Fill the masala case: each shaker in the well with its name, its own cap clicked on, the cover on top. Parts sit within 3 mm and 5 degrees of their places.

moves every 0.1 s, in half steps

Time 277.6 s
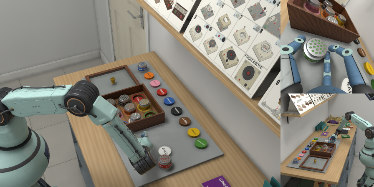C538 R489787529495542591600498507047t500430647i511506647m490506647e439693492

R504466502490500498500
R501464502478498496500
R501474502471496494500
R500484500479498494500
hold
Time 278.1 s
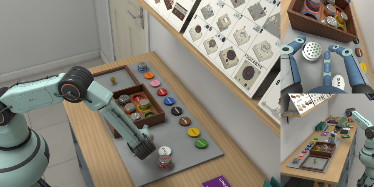C538 R489780530496556583600496508046t500430647i511506647m490506647e435680496

hold
hold
R500492503485498498500t500524502i513508501m487508501
R500484503468496494500t500533500i521512500m479512500
R498480504464494492500
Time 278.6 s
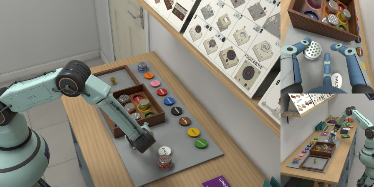C538 R489778529496566575599494510048t500451648i520512647m480512647e433674500

R498482504462494493500
R498482501462494493500
R496484501462494493500
R490486501462494493500
R489488502462494493500
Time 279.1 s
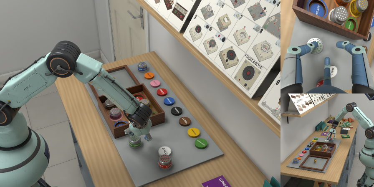C538 R488775529498588548598492518056t500463647i531518647m469518647e425661510

R487490501462492496500
R486492499462492496500
R484494500462494496500
R482494500462494496500
R477496498465494499500
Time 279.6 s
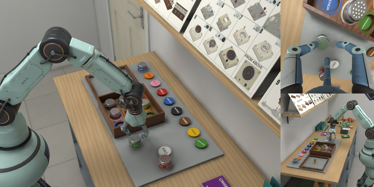C538 R485773528500598518597495526057t500463647i531518647m469518647e418653520

R479498497469494498500
R487498498482496497500
hold
R499500498498500501500
R500500500
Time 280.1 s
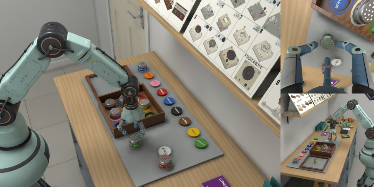C538 R481772527501600500596499530057t500463647i531518647m469518647e415651523

hold
hold
hold
R501520502500498500500
R501538502
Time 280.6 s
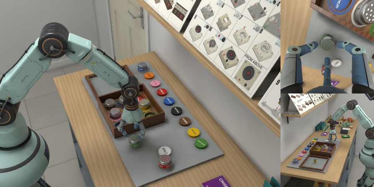C538 R481774528501600500595499530057t500463647i531518647m469518647e416652524

R501542502503498500500
R501532502503498500500
R500520500
R500510500
hold
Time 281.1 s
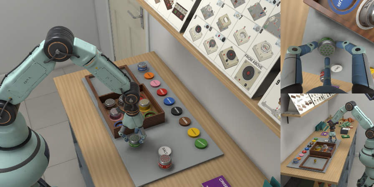C538 R481781528501600501595499531057t500463647i531518647m469518647e420655524

R500502500
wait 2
R500502500t500505500i495497500m505497500
hold
R500502500t500505500i495497500m505497500
Rt500505500i495497500m505497500
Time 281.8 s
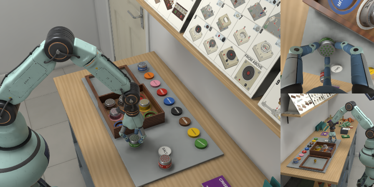C538 R482782528501600501595499531047t500468647i527515647m473516647e421656524

Rt500501500i495497500m501500500
Rt500503499i496498498m505497498
Rt500509497i489494495m512493495
Rt500515495i483490492m519489492
Rt500516494i481489491m520488491
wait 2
R498478501
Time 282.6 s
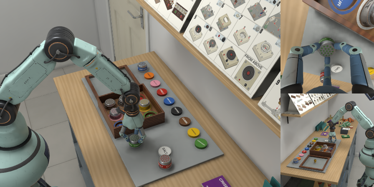C538 R481782528501600501595499531043t500470646i525514646m474515646e421656524

R498452501
R500426503
R504416507
R516426534500494500500
R530446564500486500500
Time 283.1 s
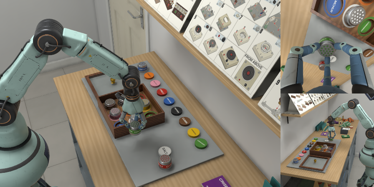C538 R484762533501600501594498534043t500470646i525514646m474515646e413648525

R538472583498480501500
R541490592498476501500
R542500594500474500500
R542502594502474499500
R539504588502478499500
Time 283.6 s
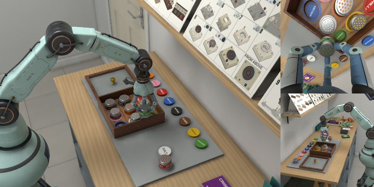C538 R494760556501600500585499553043t500470646i525514646m474515646e419656536

R536508580502482499500
R527514561502488499500
R519518540502492499500
R507512518
hold
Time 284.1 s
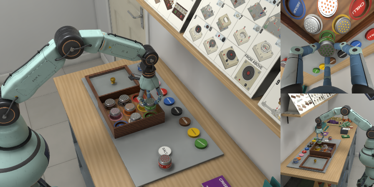C538 R500764570501600501579499562043t500470646i525514646m474515646e424665543

R500500500
hold
hold
hold
R500514500m519487491
R500528500
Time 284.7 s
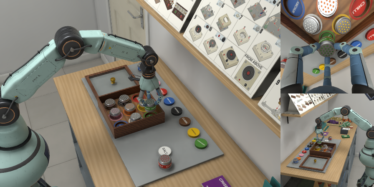C538 R500766570501600501579499562043t500470646i525514646m474515646e424666543

R500542503
R500544503
R500540500
R500530500
R500522500
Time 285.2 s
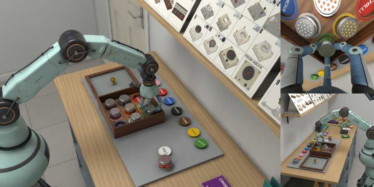C538 R500776571501600501579499562043t500470646i524514646m474515646e427670544

R500518500
R500514500499500498500
R500512500
R500512500
R500510500
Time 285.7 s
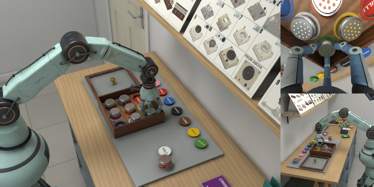C538 R500780571502600501579498562043t500470646i524514646m474515646e428672545

R500506500
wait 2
Rt500508498i491494497m510493497
R500502500t500501500i499500500m501500500
R500500500t500498500i502501500m498501500
R500498500t500496500i503502500m497502500
R502480499t500495500i505503500m495502500
R502458493t500496500i505503500m496502500
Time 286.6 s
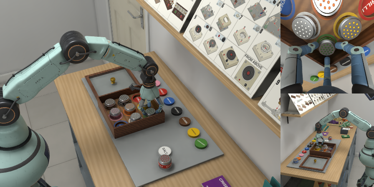C538 R500779571502600501579499562051t500465647i528516646m471517647e428672544

R505448469500498500500t500498500
R510450441500494500500i502501500
R515468420501490502500
R516486406501488502500
R518496402500486500500
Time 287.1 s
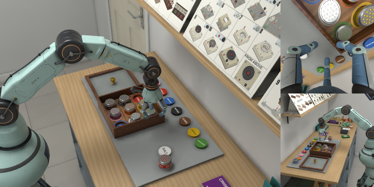C538 R504768551502600502574498568057t500463647i531518646m468518647e426665535

R517500403500486500500
R517502403498484501500
R518502405498484501500
R519500404499484498500
R518500402499484498500
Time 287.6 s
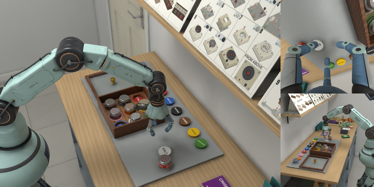C538 R509768524501600502562498578057t500463647i531518646m468518647e429666522

R518500402500486500500
R519502404500488500500
R516506409498488501500
R514510419498490501500
R511516440499494498500
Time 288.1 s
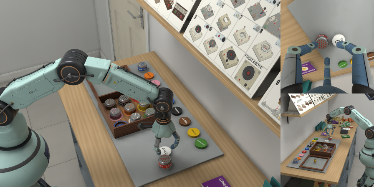C538 R513770502500600502554498584057t500463647i531518646m468518647e433672510

R507520462
R503514482
R502504496500500500500
hold
hold
hold
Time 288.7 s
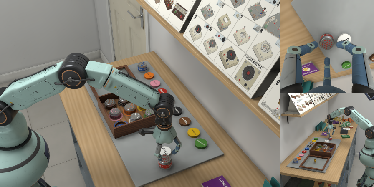C538 R514772496501600502553498585057t500463647i531518646m468518647e434674507

R500520500
R501540502
R501544502
R502534499
R500522500
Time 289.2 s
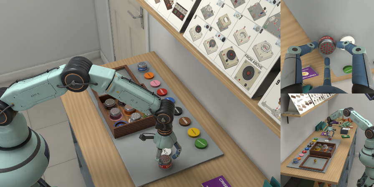C538 R514781496501600502553498585057t500463647i531518646m468518647e436678507

R500510500
R500504500
hold
hold
hold
R500500500t500505500i496497500m505497500
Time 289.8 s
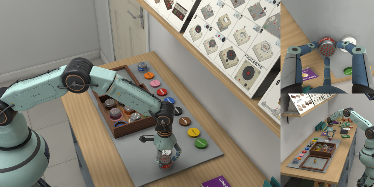C538 R514782496501600502553498585057t500464647i531518646m468518647e436679507

R500502500
Rt500505500m505497500
Rt500502500i496498500m505497500
Rt500499500i496498500m501500500
Ri496498500
Rt500507498i494497498m508496497
Rt500508498i493496497m510495497
Rt500508498i492496497m510494497
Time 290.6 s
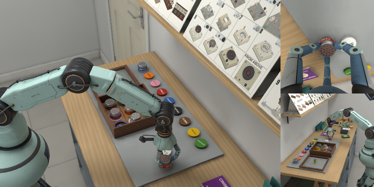C538 R514782496501600502553498585045t500469646i526515646m474515647e436679507

Rt500508498i491495497m511494496
Ri489494496m512493496
Rt500509497m513492495
R500498500t500510497i487493495m514492495
R500478500t500511496i486493494m515491494
R500452500t500512496i485492494m516491494
R500426503t500513496i484492494m517490493
